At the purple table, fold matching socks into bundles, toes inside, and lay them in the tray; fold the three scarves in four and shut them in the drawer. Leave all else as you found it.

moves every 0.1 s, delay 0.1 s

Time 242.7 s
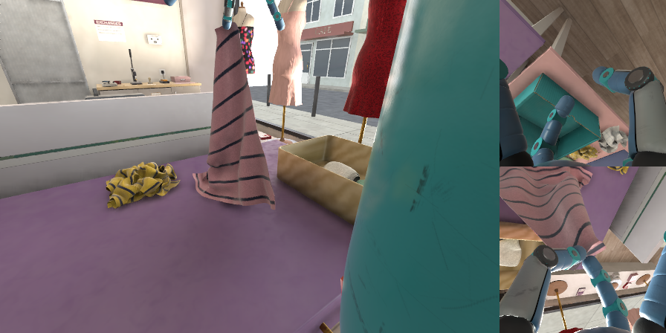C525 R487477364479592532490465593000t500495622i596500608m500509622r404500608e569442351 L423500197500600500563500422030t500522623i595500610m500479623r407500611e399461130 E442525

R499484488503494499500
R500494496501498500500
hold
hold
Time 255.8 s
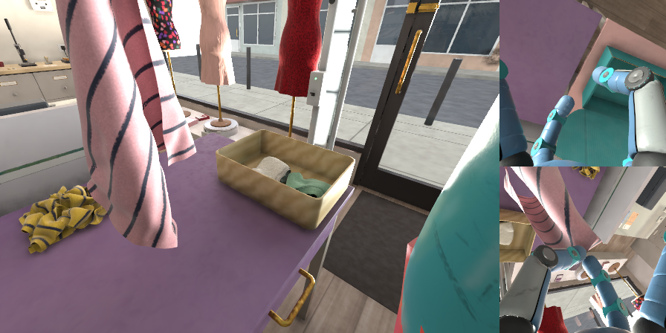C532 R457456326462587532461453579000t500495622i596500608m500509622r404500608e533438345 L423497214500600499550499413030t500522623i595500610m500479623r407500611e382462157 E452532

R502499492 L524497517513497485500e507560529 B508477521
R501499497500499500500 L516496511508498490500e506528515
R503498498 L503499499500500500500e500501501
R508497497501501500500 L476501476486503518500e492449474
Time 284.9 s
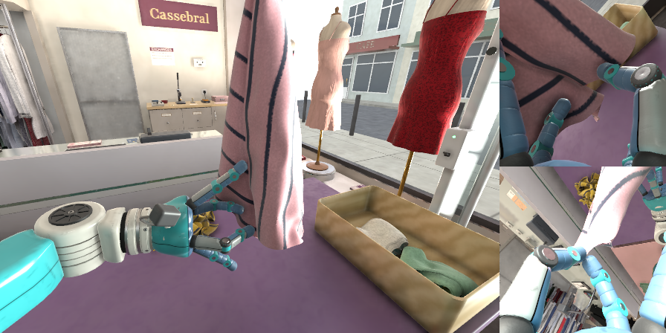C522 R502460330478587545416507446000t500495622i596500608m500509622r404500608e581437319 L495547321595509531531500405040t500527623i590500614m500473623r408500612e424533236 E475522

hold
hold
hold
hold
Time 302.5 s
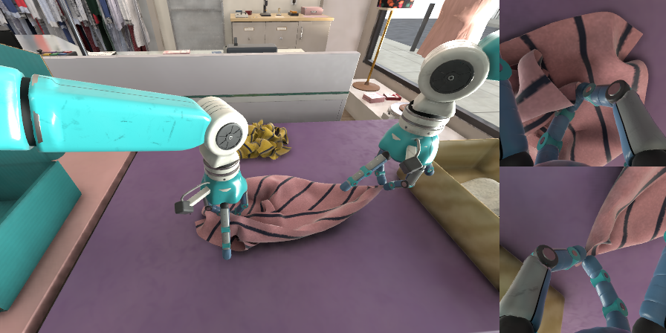C540 R566573330500600500476500597000t500495622i596500608m500508622r404500608e614482289 L486590322500600500400500490000t500502620i593500611m500492621r405500609e434507281 E495540

Lm500510495
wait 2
L501495498
L501492498
L501491499
L501491498e496494504
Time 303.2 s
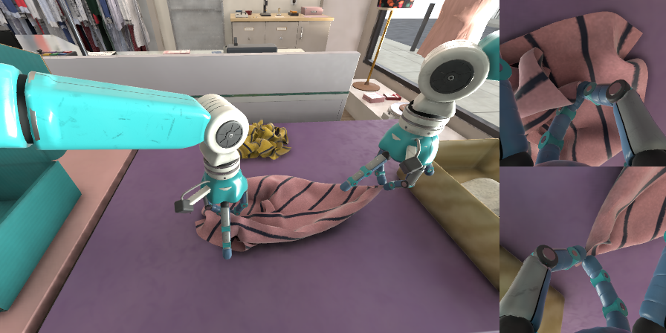C540 R566573330500600500476500597000t500495622i596500608m500508622r404500608e614482289 L487589322500600500400500490000t500502620i593500611m500493621r405500609e433507281 E495540

L500490498
L500490498
L501490497
L501489497
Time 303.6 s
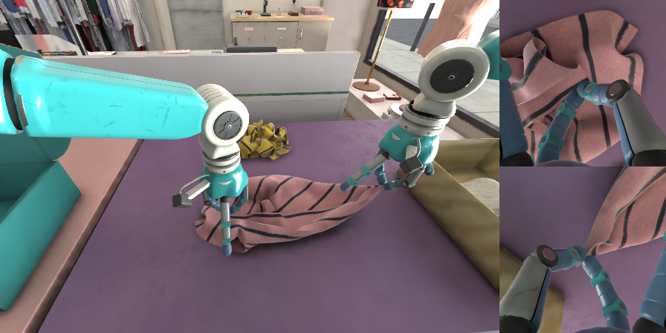C540 R566572330500600500476500597000t500495622i596500608m500508622r404500608e614482289 L487585321500600500400500490000t500502620i593500611m500493621r405500609e431504283 E495540

L501488496
L500488495
L500488495
L501487496
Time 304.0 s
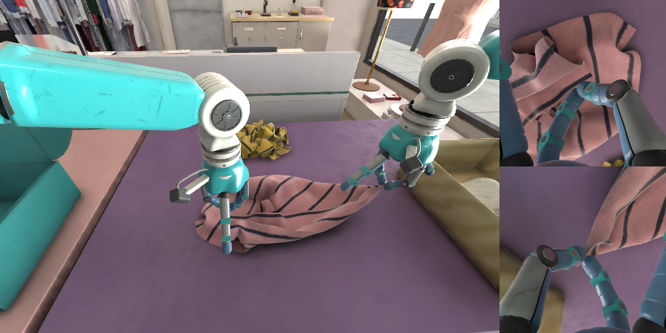C540 R566572330500600500476500597000t500495622i596500608m500508622r404500608e614482289 L487580320500600500400500490000t500502620i593500611m500493621r405500609e429503284 E495540

L501487495
L500488495
L500492497
hold
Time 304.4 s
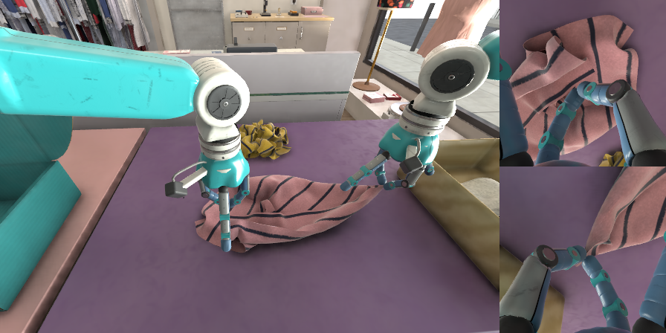C540 R566572330500600500476500597000t500495622i596500608m500508622r404500608e614482289 L487575318500600500400500490000t500502620i593500611m500493621r405500609e426501285 E495540

hold
hold
L500499499500493500500t500509502i502500498m500493502
L499499499500485499500t500518502m500484502
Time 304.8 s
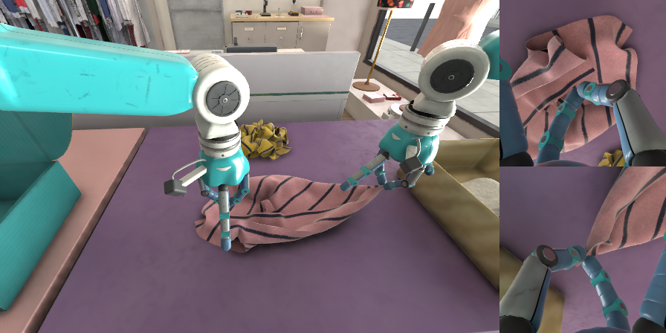C540 R566572330500600500476500597000t500495622i596500608m500508622r404500608e614482289 L487575318500600500401500489000t500503620i593500611m500493621r405500609e426501285 E495540

L499499499500483499500t500520502m500480502
L499499499500483500500t500517501i502500498
L500499499500483500500i502500498
L500500499501483500500i502500498
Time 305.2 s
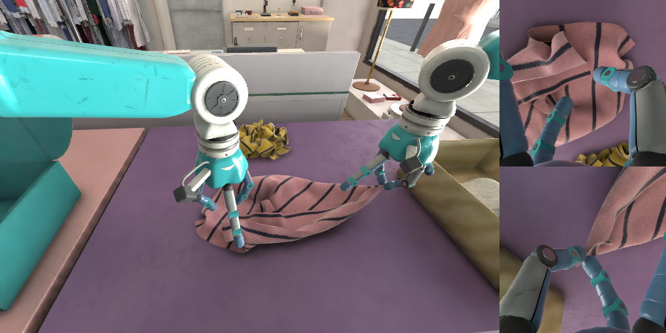C540 R566572330500600500476500597000t500495622i596500608m500508622r404500608e614482289 L487575318500600500407500464035t500524623i591500613m500476623r405500609e426502284 E495540

L500500499501483500500
L500499498500483500500
L499499499500483500500i504500497
L499499499500483500500e500500500
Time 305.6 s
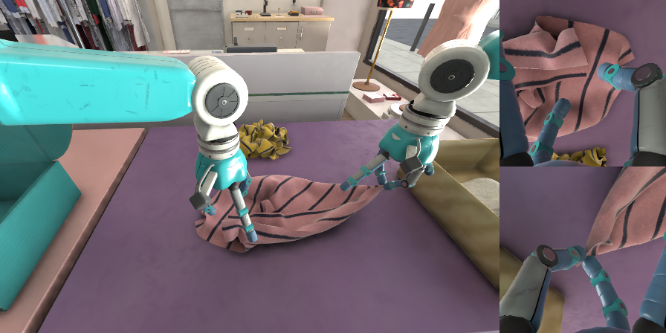C540 R566572330500600500476500597000t500495622i596500608m500508622r404500608e614482289 L487575318500600500420500441040t500527623i590500614m500473623r405500609e426504283 E495540

L499499499500483500500
L499499499500483500500i503500497
L500499499500484500500i503500497
L500499499501484500500i503500497
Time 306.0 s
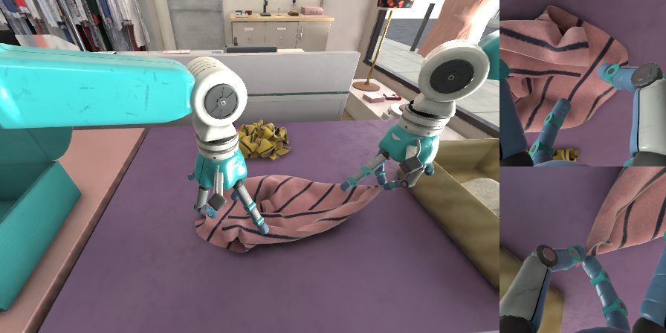C540 R566572330500600500476500597000t500495622i596500608m500508622r404500608e614482289 L487576318500600499438500422040t500527623i593500611m500473623r405500609e426505282 E495540

L499499499501483500500
L499499499500483500500
L500499499500483500500
L500499499500483500500
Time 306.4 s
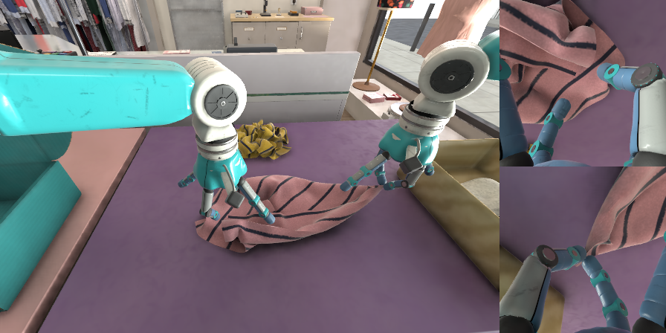C540 R566572330500600500476500597000t500495622i596500608m500508622r404500608e614482289 L486576318500600500460500408040t500527623i593500611m500473623r405500609e426506281 E495540

L499499499500484500500
L499499499501484500500
L500499499501483500500
L500499499500483499500
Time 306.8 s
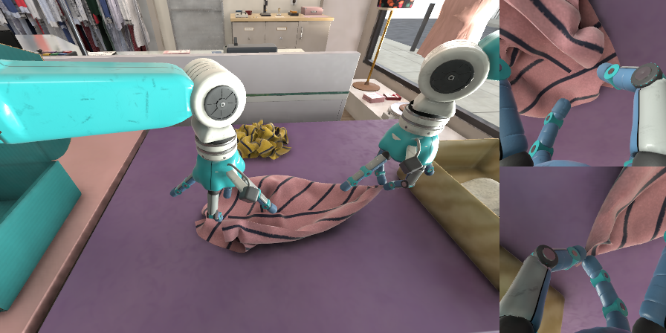C540 R566572330500600500476500597000t500495622i596500608m500508622r404500608e614482289 L486576318500600500485500401040t500527623i593500611m500473623r405500609e426508280 E495540

L500499499500483499500
L499499499500485500500
L500499499500491500500
hold
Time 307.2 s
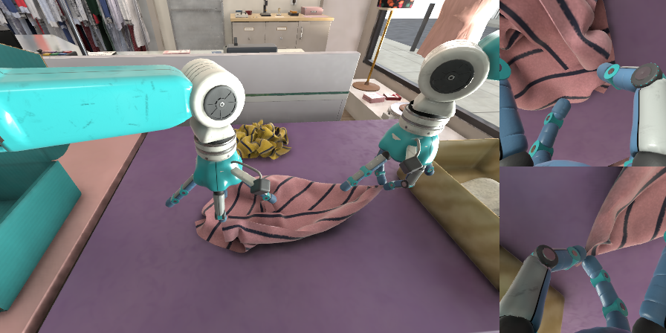C540 R566572330500600500476500597000t500495622i596500608m500508622r404500608e614482289 L486576318500600500509500400040t500527623i593500611m500473623r405500609e426510279 E495540

hold
hold
L502502497t500499500m500503499r499500499
L504506495t500495498i502500498m500509497r501500500
L505508494t500499500i503500497m500503499r499500499
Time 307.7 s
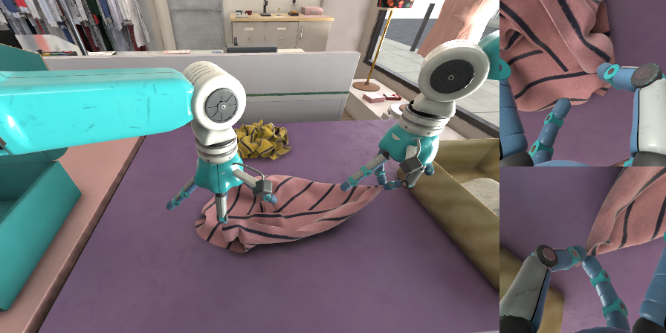C540 R566572330500600500476500597000t500495622i596500608m500508622r404500608e614482289 L487577317500600500509500400039t500526623i593500611m500474623r405500610e426511278 E495540

L505508494t500495498i501500499m500508497r500500499
L504507495t500501501i503500497m500499501r497500497
L503507496t500496499i502500498m500505499r499500499
L501507498t500502501i502500498m500495502r498500498
